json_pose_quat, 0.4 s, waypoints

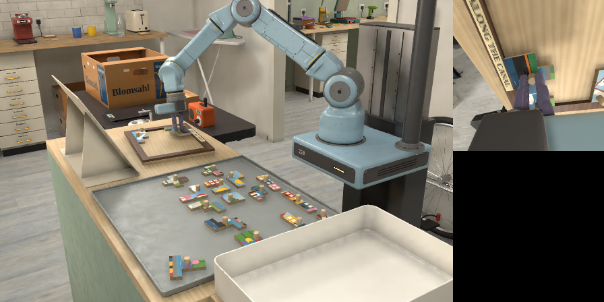R 487 -358 904, 2 21 -98, 99 -14 0, 11. Base. Camera 1134 1109 1417, -46 -81 -36, -86 50 -2
{"arm": {"position": [0.487, -0.358, 0.904], "rotation": [0.071, -0.751, -0.652, -0.078], "gripper": 0.011}, "base": [0.000, 0.000, 0.000]}

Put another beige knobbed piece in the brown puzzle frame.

{"arm": {"position": [0.485, -0.358, 0.896], "gripper": 0.000}}
